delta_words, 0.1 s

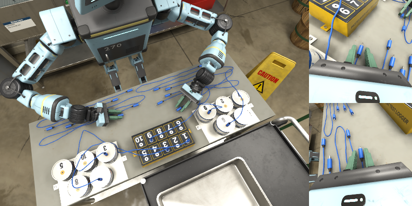R -199 861 354, 79 57 21, 26 0 -97, 22. L 125 861 394, -58 57 -58, -70 0 71, 27. Base. Camera 876, -1 90 44, 100 1 0

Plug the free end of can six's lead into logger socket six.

R down 3 tipaway 0 close 21 L down 3 tipaway 0 close 24 B500500500
